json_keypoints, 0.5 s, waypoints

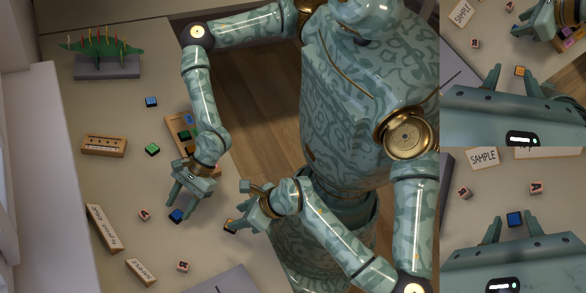R 563 39 39, 53 28 -80, 46 -89 0, 49. L 449 154 119, 41 -40 -82, -72 -70 -1, 49. Base. Camera 777 718 1147, -27 -58 -76, -93 35 6
{"right": {"points": [499.1, 5.6, 135.1, 547.6, 69.2, 39.3, 579.1, 8.4, 39.3]}, "left": {"points": [399.6, 202.7, 216.8, 424.2, 130.4, 118.1, 473.4, 178.3, 119.2]}, "base": [0.0, 0.0, 0.000]}

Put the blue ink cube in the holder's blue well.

{"right": {"points": [502.4, 7.9, 114.6, 551.2, 71.2, 18.8, 582.3, 10.1, 18.8]}, "left": {"points": [399.7, 202.6, 216.7, 424.3, 130.3, 118.0, 473.4, 178.2, 119.0]}, "base": [-0.1, 0.1, 0.000]}
